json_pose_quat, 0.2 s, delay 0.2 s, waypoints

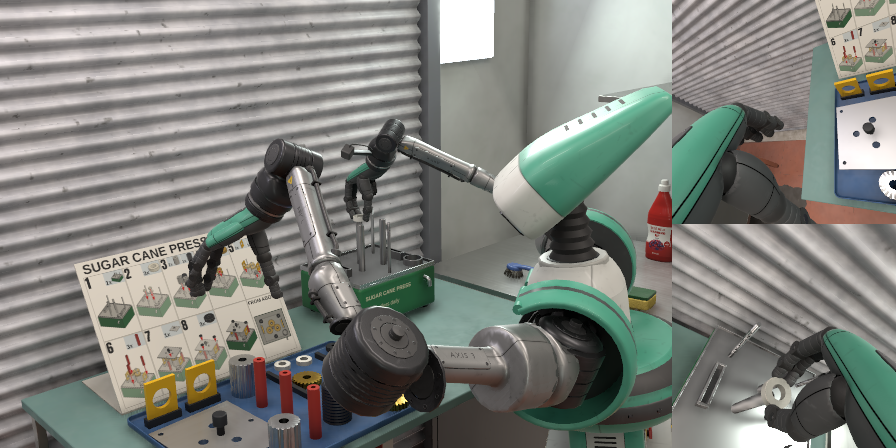R 554 -532 250, 0 1 -100, 78 -62 0, 26, tips 15 25 124, 24 66 126, 6 66 125, -10 43 56, -22 42 51. L 504 207 331, 0 0 -100, -100 0 0, 96, tips 15 12 123, 21 -106 124, 4 -106 125, -13 -107 122, -28 -104 102. Base. Camera -26 1240 739, 33 -91 -26, -94 -33 -4
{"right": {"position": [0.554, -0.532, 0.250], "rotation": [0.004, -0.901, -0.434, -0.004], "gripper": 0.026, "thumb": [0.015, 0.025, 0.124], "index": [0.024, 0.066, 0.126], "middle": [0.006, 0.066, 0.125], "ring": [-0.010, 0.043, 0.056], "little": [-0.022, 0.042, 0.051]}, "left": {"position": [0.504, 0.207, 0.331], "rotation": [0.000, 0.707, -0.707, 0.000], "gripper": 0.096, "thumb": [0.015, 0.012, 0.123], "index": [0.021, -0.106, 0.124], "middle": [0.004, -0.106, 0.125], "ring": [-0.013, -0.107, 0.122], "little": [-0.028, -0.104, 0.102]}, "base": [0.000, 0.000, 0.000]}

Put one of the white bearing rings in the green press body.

{"right": {"position": [0.554, -0.532, 0.232], "rotation": [0.000, -0.899, -0.438, 0.000], "gripper": 0.011, "thumb": [0.016, 0.034, 0.122], "index": [0.023, 0.060, 0.124], "middle": [0.006, 0.063, 0.124], "ring": [-0.010, 0.042, 0.056], "little": [-0.021, 0.042, 0.051]}, "left": {"position": [0.504, 0.207, 0.332]}, "base": [0.000, 0.000, 0.001]}
